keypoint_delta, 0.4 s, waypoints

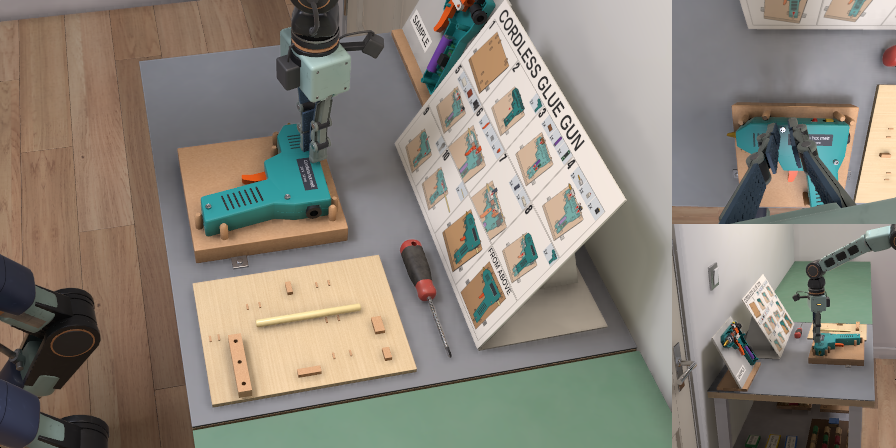R -6 977 1060, 0 100 1, 48 1 -88, 16. Base. Camera 1880, 2 73 68, 100 -3 0

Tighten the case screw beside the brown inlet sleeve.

R500499501489500493509500508 B500500500
